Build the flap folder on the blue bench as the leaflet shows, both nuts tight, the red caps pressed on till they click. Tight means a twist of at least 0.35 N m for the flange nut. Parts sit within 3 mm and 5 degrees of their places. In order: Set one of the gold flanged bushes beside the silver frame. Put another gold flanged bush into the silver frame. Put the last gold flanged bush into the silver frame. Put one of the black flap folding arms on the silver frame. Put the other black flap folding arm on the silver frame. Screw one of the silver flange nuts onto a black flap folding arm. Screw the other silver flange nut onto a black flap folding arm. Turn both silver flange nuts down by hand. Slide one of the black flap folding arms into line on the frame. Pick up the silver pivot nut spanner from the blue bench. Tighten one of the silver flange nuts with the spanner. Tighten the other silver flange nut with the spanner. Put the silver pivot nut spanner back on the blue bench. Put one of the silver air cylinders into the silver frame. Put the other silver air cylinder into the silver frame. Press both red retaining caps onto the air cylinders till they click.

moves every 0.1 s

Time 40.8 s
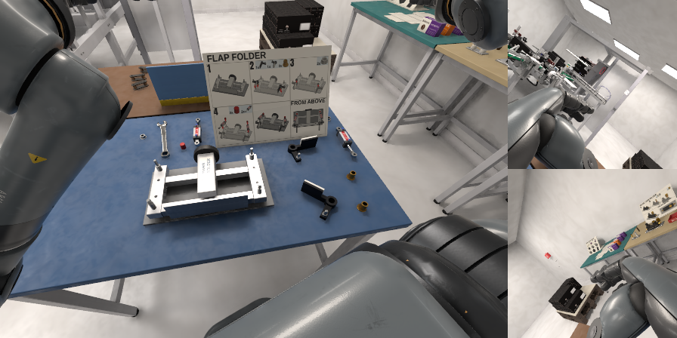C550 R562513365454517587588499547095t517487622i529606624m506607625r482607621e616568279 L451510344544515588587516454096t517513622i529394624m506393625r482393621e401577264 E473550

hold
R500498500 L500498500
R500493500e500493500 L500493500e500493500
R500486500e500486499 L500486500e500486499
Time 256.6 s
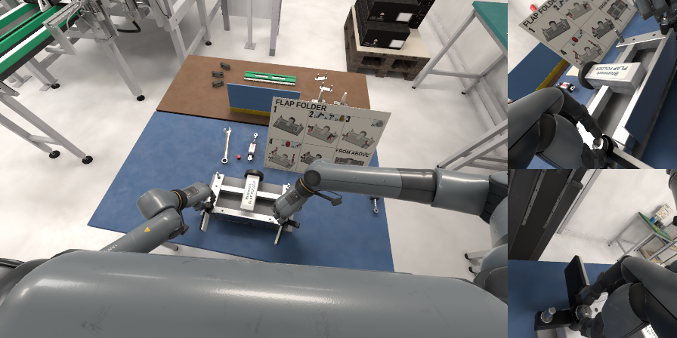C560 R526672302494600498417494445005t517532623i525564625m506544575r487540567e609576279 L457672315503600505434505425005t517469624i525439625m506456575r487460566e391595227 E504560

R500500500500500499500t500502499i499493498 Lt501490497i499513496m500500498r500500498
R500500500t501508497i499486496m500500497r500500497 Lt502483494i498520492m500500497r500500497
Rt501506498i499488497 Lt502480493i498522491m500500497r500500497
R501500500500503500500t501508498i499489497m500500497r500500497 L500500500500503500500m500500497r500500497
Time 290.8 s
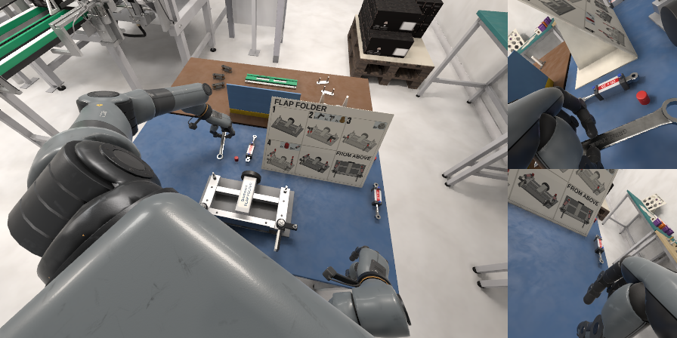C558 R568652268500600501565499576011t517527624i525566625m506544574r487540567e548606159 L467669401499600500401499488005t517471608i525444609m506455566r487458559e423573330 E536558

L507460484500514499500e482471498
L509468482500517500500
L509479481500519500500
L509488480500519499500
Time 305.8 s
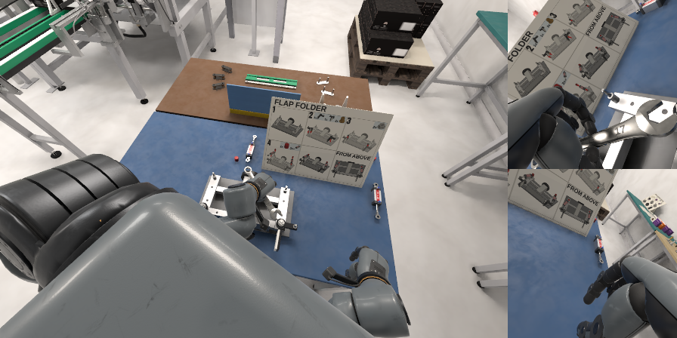C558 R568652268500600502565499576011t517527624i525566625m506544574r487540567e548606159 L507660326491598518434508425005t517470607i525442609m506455563r487458557e414606263 E536558

L501513499499500501500
L503512496499500501500
L505507493e504504501
L507503493
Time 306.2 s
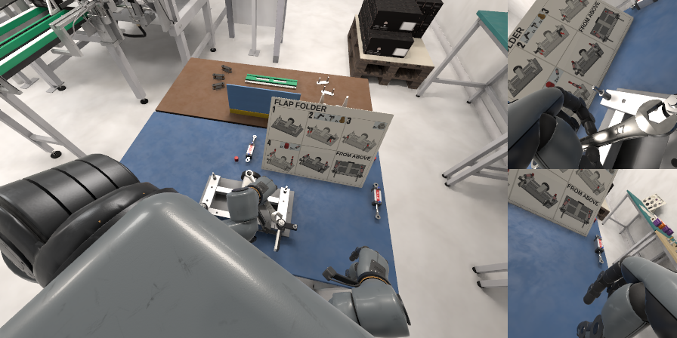C558 R568652268500600501565499576011t517527624i525566625m506544574r487540567e548606159 L508664325489598517434506425005t517470607i525442609m506455563r487458557e415608262 E536558

L507501493
L507500494
L506500494
L504499496
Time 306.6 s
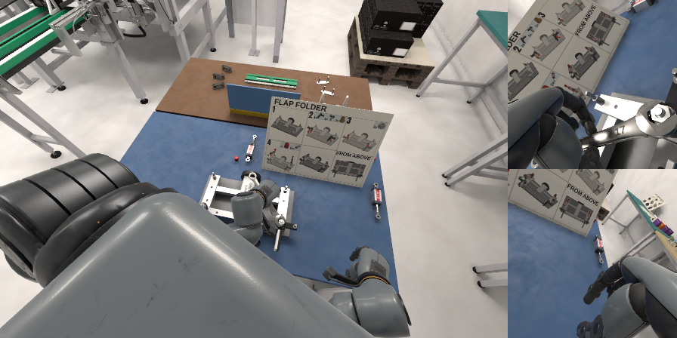C558 R568652268500600502565499576011t517527624i525566625m506544574r487540567e548606159 L511664322489598518434506425005t517470607i525442609m506455563r487458557e417609262 E536558

Lt502495498i500507496r500499500
hold
hold
L503500500500503500500
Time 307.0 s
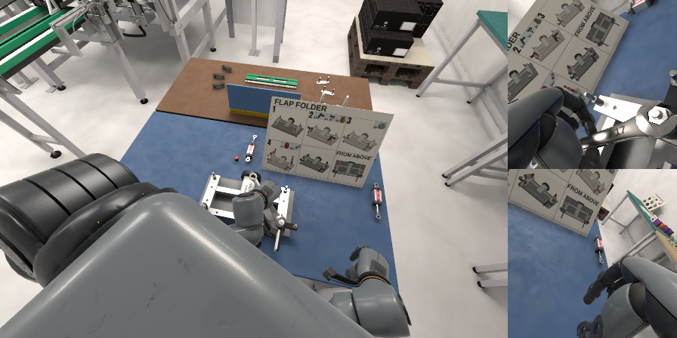C558 R568652268500600501565499576011t517527624i525566625m506544574r487540567e548606159 L512664321489598518433506426005t517470607i525442608m506455563r486457557e418609262 E536558

L505500502500507500500
L508500503500511500500
L510499503500513500500
L511499503500514500500
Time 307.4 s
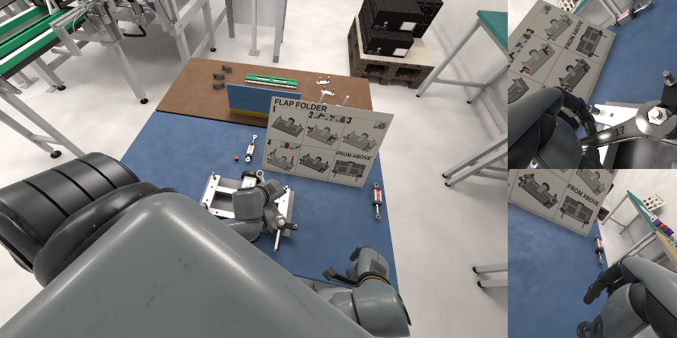C558 R568652268500600501565499576011t517527624i525566625m506544574r487540567e548606158 L515664323492598519422506438005t517470607i525442608m506455563r486457557e416608268 E536558

L511499503500515500500
L511499502500515500500
L511499501500515499500
L511499501499515499500
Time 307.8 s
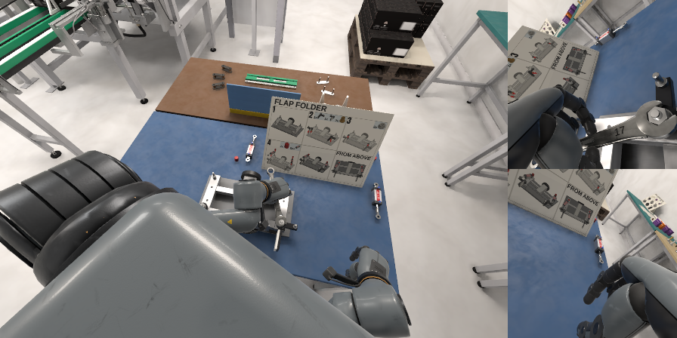C558 R568652268500600501565499576011t517527624i525566625m506544574r487540567e548606159 L520664324497598520410506457005t517470607i525442608m506455563r486457557e414606279 E536558

L511499500499514500500
L509499500500511500500
L506500499500507500500
L503500499500504500500
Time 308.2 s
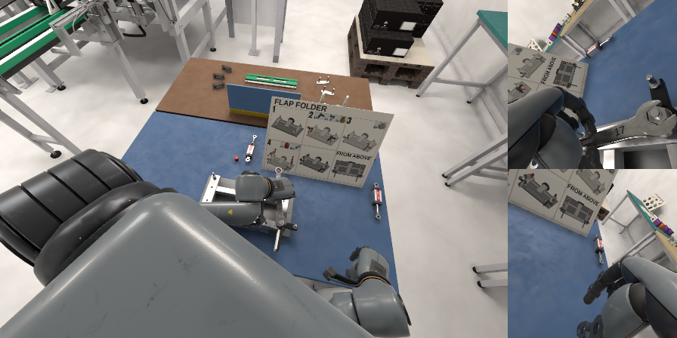C558 R568652268500600501565499576011t517527624i525566625m506544574r487540567e548606158 L523664324500598520405506470005t517470607i525442608m506455563r486457557e414604288 E536558

L502499499
hold
hold
L503499499500502500500
L505499499500506500500
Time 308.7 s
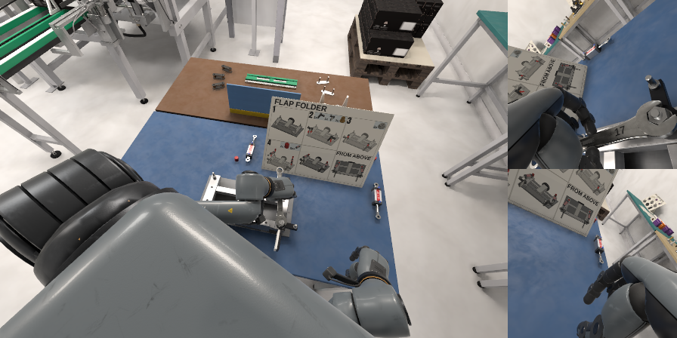C558 R568652268500600501565499576011t517527624i525566625m506544574r487540567e548606159 L524664325500598520404506473005t517470607i525442608m506455563r486457557e415603290 E536558

L507500498500508500500
L508500498500509500500
L508499498500510500500
L508499497500510500500
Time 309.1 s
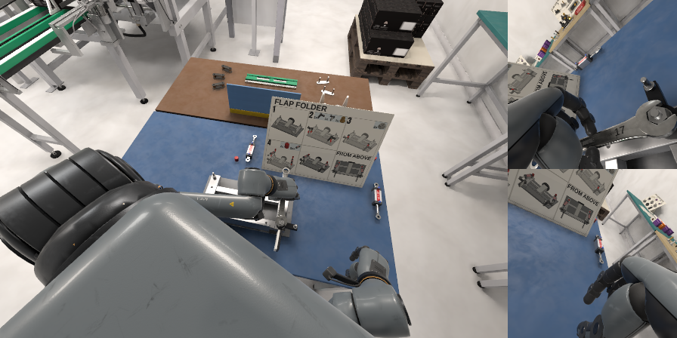C558 R568652268500600501565499576011t517527624i525566625m506544574r487540567e548606158 L527664324503598520401506487005t517471608i525442608m506455563r486457557e415601297 E536558

L508499497500510500500
L509499497500510500500
L509499497500510499500
L509499496500510499500
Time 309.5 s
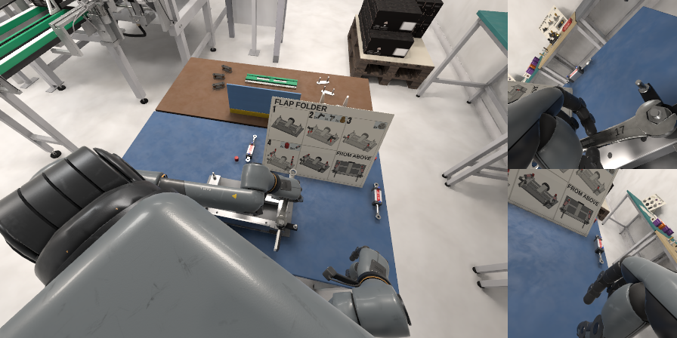C558 R568652268500600501565499576011t517527624i525566625m506544574r487540567e548606158 L530664324506598520400506502005t517471608i525443608m506455563r486457557e417598305 E536558

L508499496500510500500
L509499495499510500500
L509499495499510500500
L509498494500510500500
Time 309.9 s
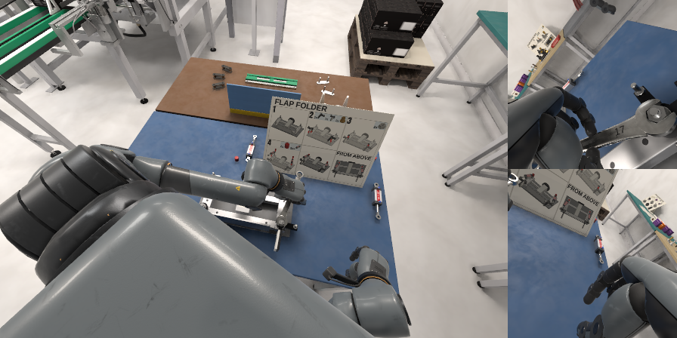C558 R568652268500600501565499576011t517527624i525566625m506544574r487540567e549606158 L533665322509598518402506517005t517471608i525443608m506455563r486457557e420594312 E536558

L508499495500508500500
L507499495500506499500
hold
L503499497500501500500
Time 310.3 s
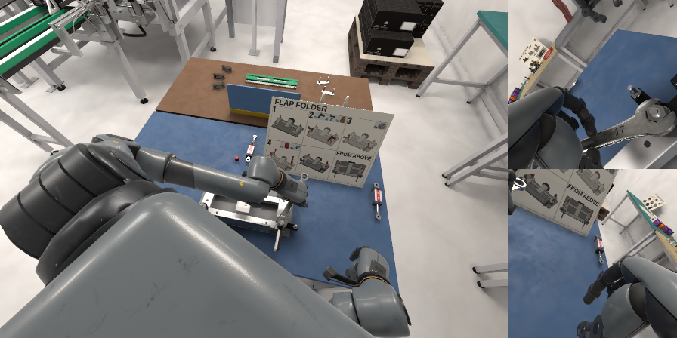C558 R568652268500600501565499576011t517527624i525566625m506544574r487540567e549606158 L535664321511598518404506526006t517471608i525443608m506455563r486457557e422592316 E536558

hold
hold
L502498498500498500500
L501498499500496500500t503493498i500504498
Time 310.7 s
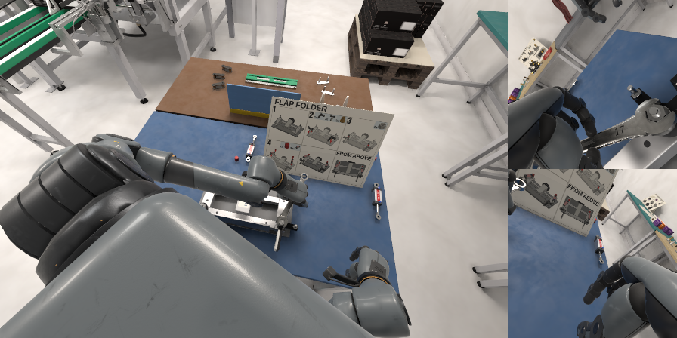C558 R568652268500600501565499576011t517527624i525566625m506544574r487540567e549606158 L535664321511598518403506525006t517471608i525443608m506455563r486457557e422592316 E536558

L499499500500495500500
L498499500500495500500
L498499500500495500500
L498500500500495500500
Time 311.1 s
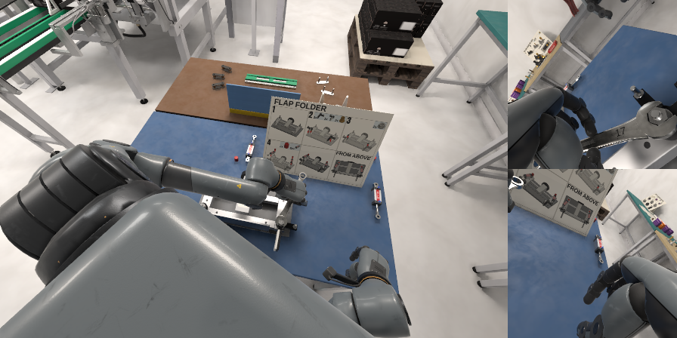C558 R568652268500600501565499576011t517527624i525566625m506544574r487540567e548606159 L534664322510598518402506520006t517471609i525443608m506455563r486457557e420594313 E536558

hold
L499500500
hold
hold
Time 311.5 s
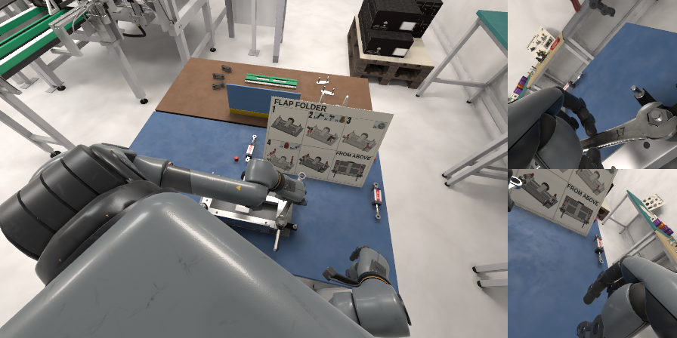C558 R568652268500600501565499576011t517527624i525566625m506544574r487540567e548606159 L533664322509598518402506516006t517471609i525443608m506455563r486457557e420594312 E536558

L500499501500499500500
L500499503
L500499506t502492497
L502499509501499500500
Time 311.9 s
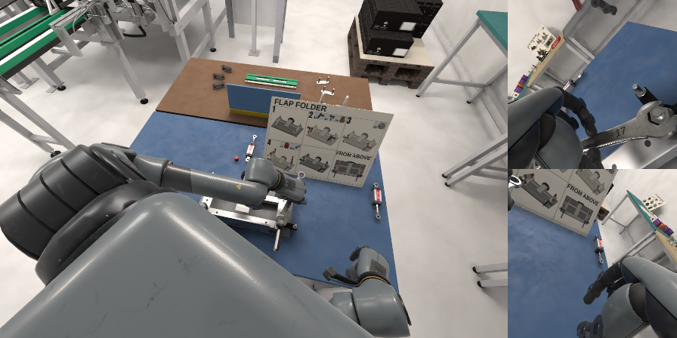C558 R568652268500600502565499576011t517527624i525566625m506544574r487540567e548606159 L533664323509598518401507516006t517471609i525443608m506455563r486457557e420594313 E536558

L503500511
L503500511
L501499507
hold
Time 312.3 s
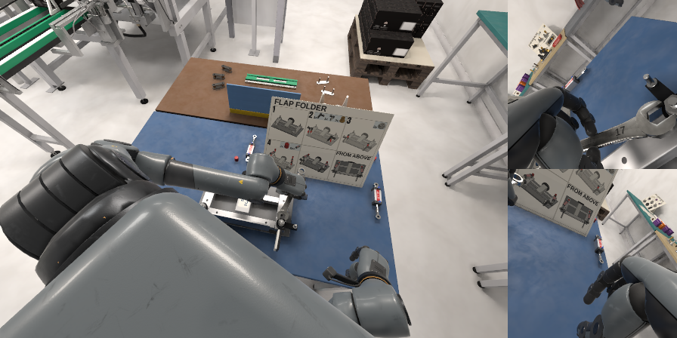C558 R568652268500600502565499576011t517527624i525566625m506544574r487540567e548606159 L534664327509598519401506515005t517471608i525442608m506455563r486457557e421593314 E536558

hold
hold
hold
L500493500
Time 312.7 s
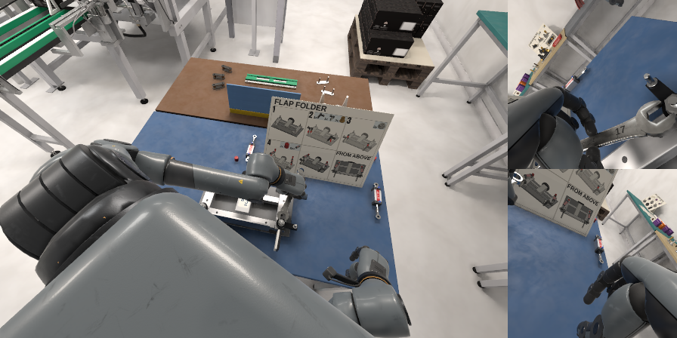C558 R568652268500600502565499576011t517527624i525566625m506544574r487540567e548606159 L534664327509598519401506515005t517470608i525442609m506455563r486457557e421593314 E536558

L499485500
L494479501500499500500
L486478503500498500500
L473483506499496499500
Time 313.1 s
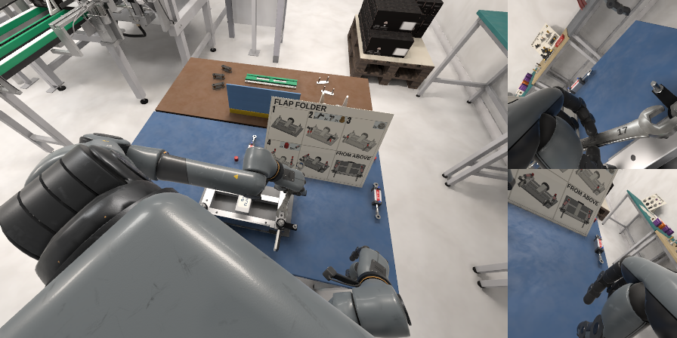C558 R568652268500600501565499576011t517527624i525566625m506544574r487540567e548606159 L531656328509598519401506513004t518470608i525442609m506455563r486457557e417589315 E536558

L461491508499495499500
L455496509500494499500
L454497510500494498500t501497498i499504498
L454498510500493498500
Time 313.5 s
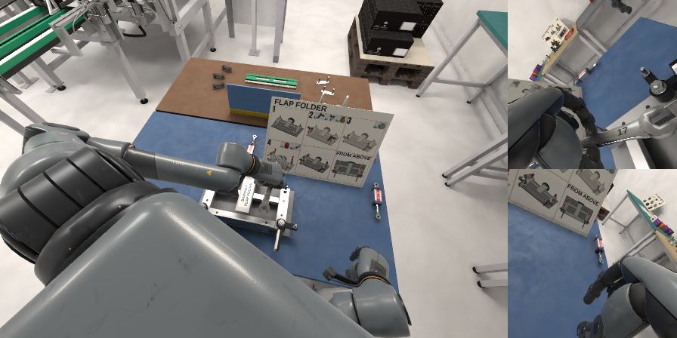C558 R568652268500600502565499576011t517527624i525566625m506544574r487540567e548606159 L513654332510598519401509505005t518470608i525442609m506455563r486457557e403575310 E536558

L455499510500493499500m500500502r500501502
L455500510500494499500
L454500510500494499500t501497499m500501503r500501502
L454501510500493499500
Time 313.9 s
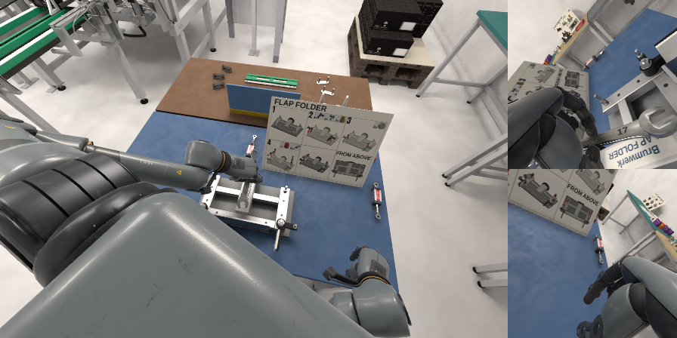C558 R568652268500600501565499576011t517527624i525566625m506544574r487540567e548606159 L493653337510598520401511495005t518470607i525442609m506456565r487458559e393562301 E536558

L454501510500493499500
L454500510500494499500
L455500510500494499500
L455502511501493499500
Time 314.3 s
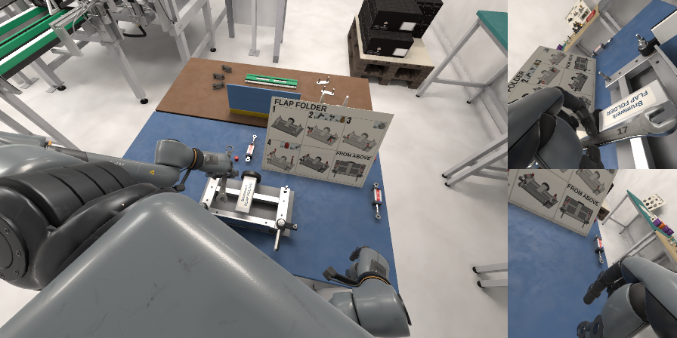C558 R568652268500600501565499576011t517527624i525566625m506544574r487540567e548606159 L475653340511597520402513487004t518470607i525442609m506456567r487458559e388552292 E536558

L457503510501493499500
L462505508500494499500
L469508506500496499500
L480510505500497500500
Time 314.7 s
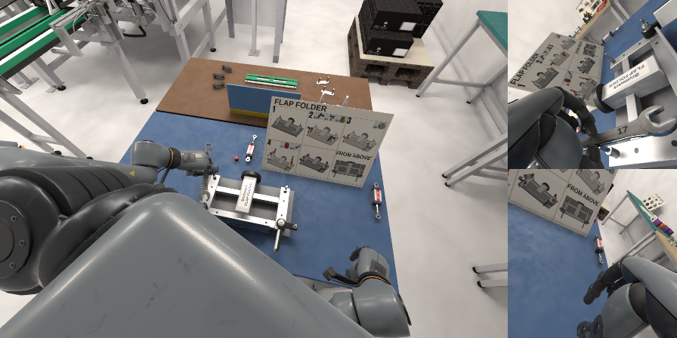C558 R568652268500600502565499576011t517527624i525566625m506544574r487540567e548606159 L458655344511597521404516478004t518470607i525442609m506456567r487458559e386549286 E536558

L491510503
L498507501
hold
hold
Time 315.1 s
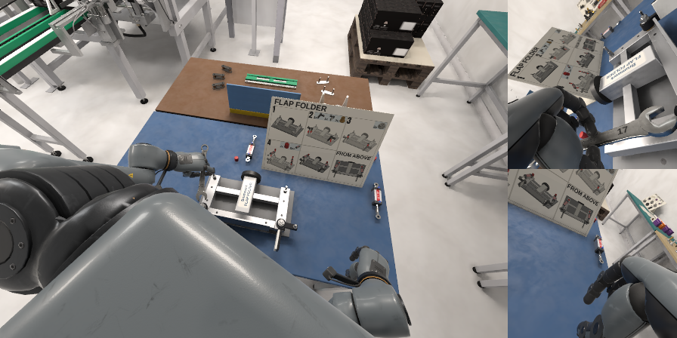C558 R568652268500600501565499576011t517527624i525566625m506544574r487540567e548606159 L454658345510597522404515477004t518470607i525442609m506456567r487458559e386551286 E536558

hold
L499494500
L500488500
L502483498499501500500
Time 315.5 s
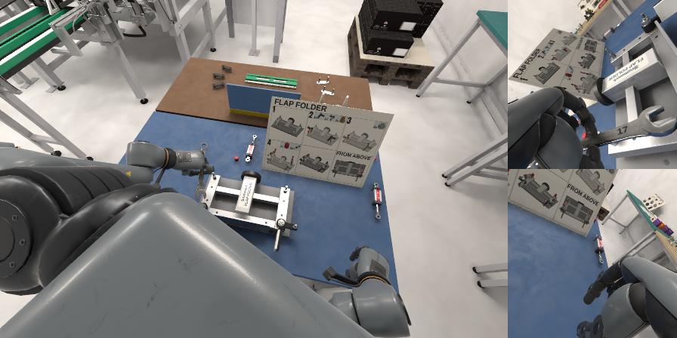C558 R568652268500600501565499576011t517527624i525566625m506544574r487540567e548606159 L454655345510597521404515477004t518470607i525442609m506456567r487458559e386548286 E536558

L504482497499503499500
L508487493497507499500e504484511
L513494489494511499500
L516498487493513498500t500498500i500505497m500500501r500500501
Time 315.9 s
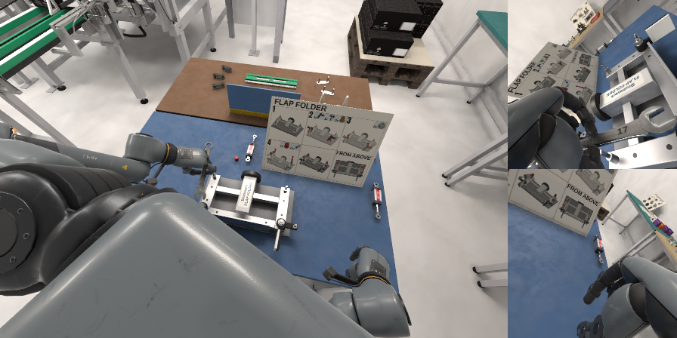C558 R568652268500600502565499576011t517527624i525566625m506544574r487540567e548606159 L458651342514598514402516488004t518470607i525442609m506456567r487458559e388541291 E536558

L518500487493514498500
L519501486492515498500
L518502486492515498500
L516501488493513499500
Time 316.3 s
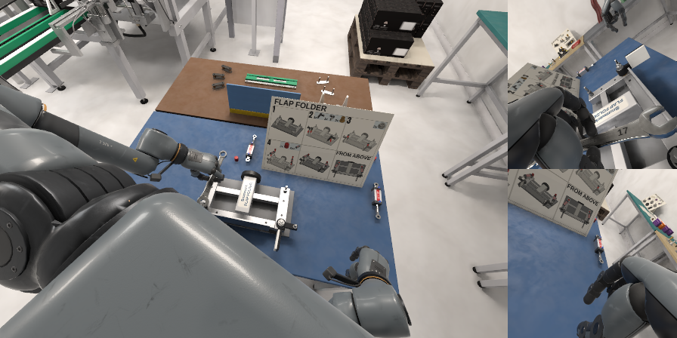C558 R568652268500600502565499576011t517527624i525566625m506544574r487540567e548606159 L466651335518598500402518508005t517471608i525442609m506456567r487458560e396536306 E536558

L514500489494513499500
L515501487493513498500
L517503485492514498500
L517506485493514498500
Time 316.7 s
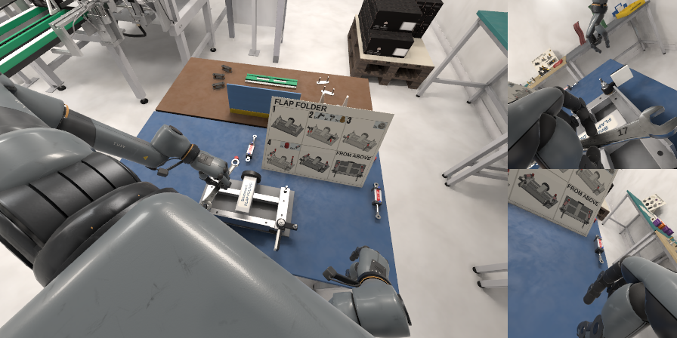C558 R568652268500600502565499576011t517527624i525566625m506544574r487540567e548606159 L473652329519597486406522525005t517471608i525442609m506456567r487458560e398543310 E536558

L517508486493514498500
L516515488493512499500
L513521491495510499500
L508521494497506499500
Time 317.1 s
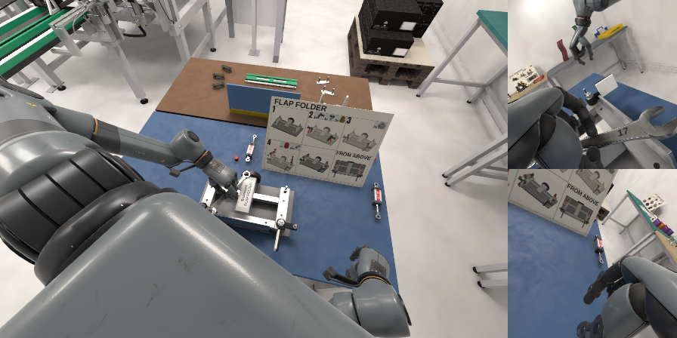C558 R568652268500600502565499576011t517527624i525566625m506544574r487540567e548606159 L478659324517595476411526537005t517471608i525442609m506456567r487458560e400558313 E536558

L503517497
L500510499
L500504499500500500500
L500500500
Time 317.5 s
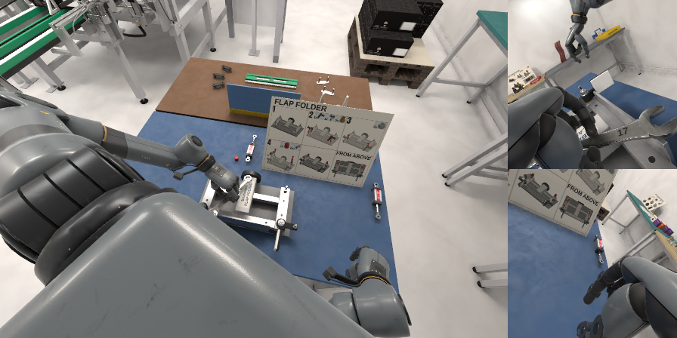C558 R568652268500600502565499576011t517527624i525566625m506544574r487540567e548606159 L479664323517595474412527539005t517471608i525442609m506456567r487458560e402563313 E536558

hold
hold
hold
L500503500
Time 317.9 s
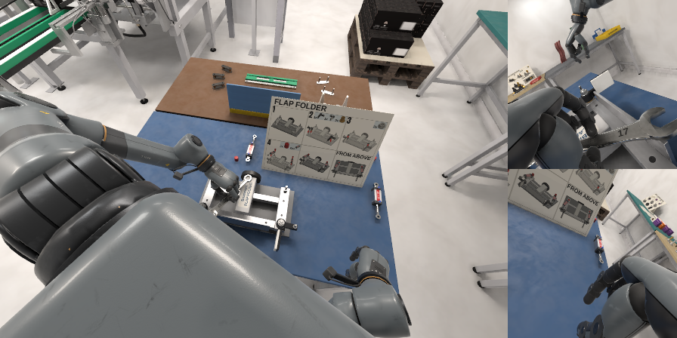C558 R568652268500600501565499576011t517527624i525566625m506544574r487540567e548606159 L479664323517595474412527539005t517471608i525442609m506456567r487458560e401563313 E536558

L500507500500499500500
L500508500
L499507500499499501500
hold
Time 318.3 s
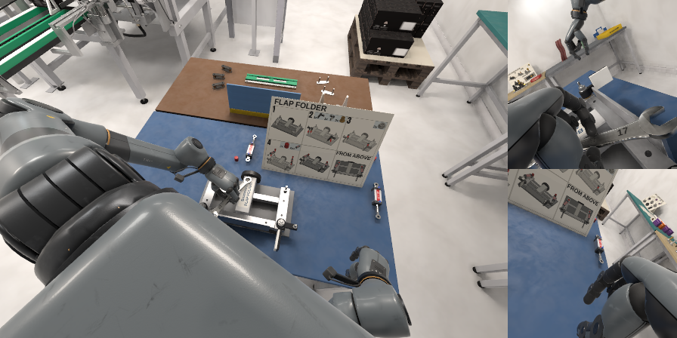C558 R568652268500600502565499576011t517527624i525566625m506544574r487540567e548606159 L479667323517595474411526537005t517471608i525442609m506456567r487458560e402566313 E536558

hold
L500500500
hold
hold
hold
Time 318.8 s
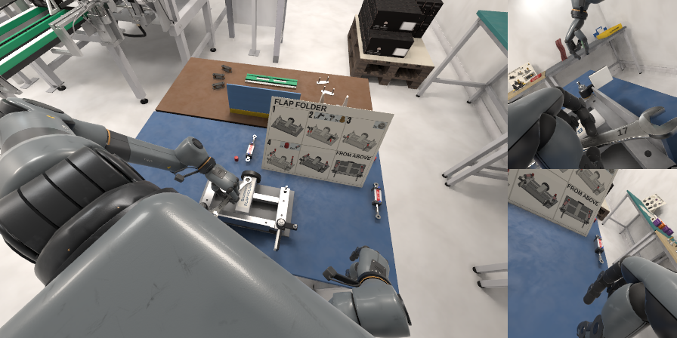C558 R568652268500600502565499576011t517527624i525566625m506544574r487540567e548606159 L479667323517595474411526537005t517471608i525442609m506456567r487458560e402566313 E536558

Lt500498500i500502499
Lt500500501i500501500
Lt500501500i500499500
Lt500502500i500498500
Lt500503500i500497500
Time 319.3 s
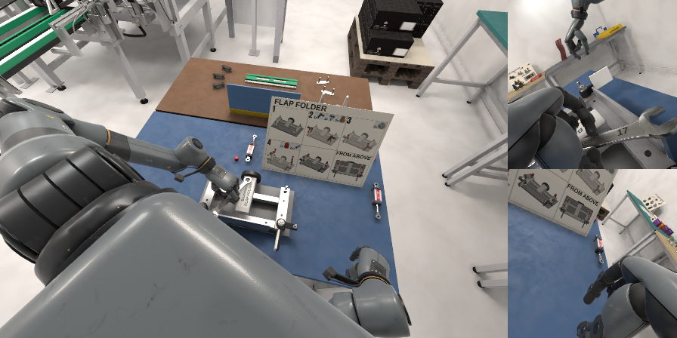C558 R568652268500600502565499576011t517527624i525566625m506544574r487540567e548606159 L479667323517595474411526537007t517472608i525441609m506456567r487458560e402566313 E536558

Lt500503500i500497500
Lt500503500i500495500m500500501r500500501
Lt500500499i500495500m500500504r500501504
Lm500500505r500501505
